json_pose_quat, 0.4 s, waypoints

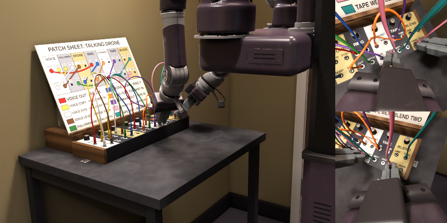R 440 -171 67, 60 35 -72, 51 -86 0, 6. L 441 -68 69, 54 -34 -77, -53 -85 0, 6. Base. Camera -351 953 409, 58 -78 -24, -80 -59 -3
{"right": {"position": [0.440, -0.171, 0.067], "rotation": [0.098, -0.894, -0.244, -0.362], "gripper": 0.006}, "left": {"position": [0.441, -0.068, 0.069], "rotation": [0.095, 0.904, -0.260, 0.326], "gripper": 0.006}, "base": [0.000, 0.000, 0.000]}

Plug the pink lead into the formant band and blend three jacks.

{"right": {"position": [0.440, -0.171, 0.071], "rotation": [0.064, -0.938, -0.255, -0.228], "gripper": 0.000}, "left": {"position": [0.440, -0.068, 0.074], "rotation": [0.054, 0.943, -0.272, 0.186], "gripper": 0.000}}
